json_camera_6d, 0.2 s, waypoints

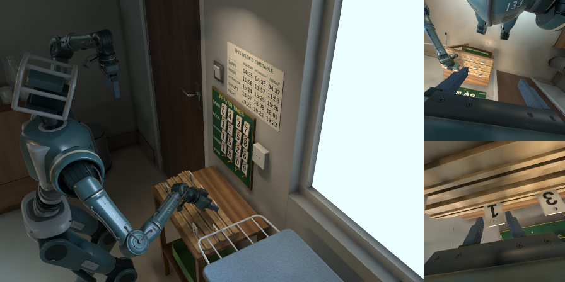R 4 284 1693, 64 39 66, -47 -48 74, 48. L -403 -210 1537, 2 83 55, -50 -47 73, 110. Camera 1930, -2 -83 -55
{"right": {"position": [0.004, 0.284, 1.693], "rotation": [-0.607, 0.785, 0.125, -0.472, -0.483, 0.738], "gripper": 0.048}, "left": {"position": [-0.403, -0.210, 1.537], "rotation": [-0.865, 0.291, -0.410, -0.502, -0.468, 0.727], "gripper": 0.110}}

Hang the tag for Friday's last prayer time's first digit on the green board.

{"right": {"position": [0.005, 0.289, 1.696], "rotation": [-0.607, 0.785, 0.125, -0.471, -0.482, 0.739], "gripper": 0.048}, "left": {"position": [-0.403, -0.210, 1.537], "rotation": [-0.865, 0.291, -0.410, -0.502, -0.468, 0.727], "gripper": 0.110}}
